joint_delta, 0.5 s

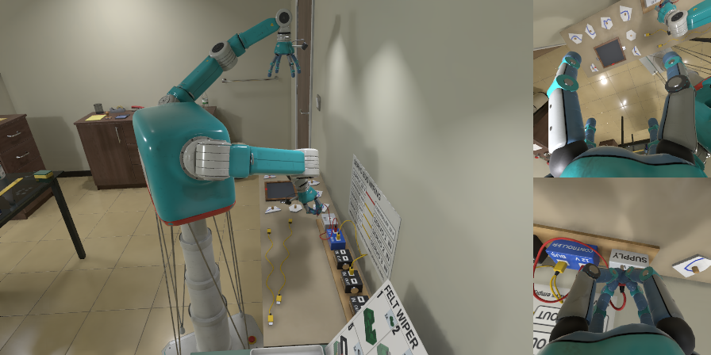R joints 76 13 -101 67 60 -68 55, 516 -70 100, 35 -22 -91, 83 52 20, 7, tips 0 -7 118, 1 0 115, 0 14 122, -14 0 122. L joints 122 39 -88 38 -64 115 -62, 530 218 652, 0 0 -100, 0 -100 0, 126, tips 0 73 123, 73 0 123, 0 -73 123, -73 0 123. Torso joints 604. Base. Camera -162 -1034 868, 38 81 -45, 90 -44 -4

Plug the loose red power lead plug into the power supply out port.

R481465484379436563572493t500516488i483500485m500467472r533500472 L500501500502500499501500 B500500500
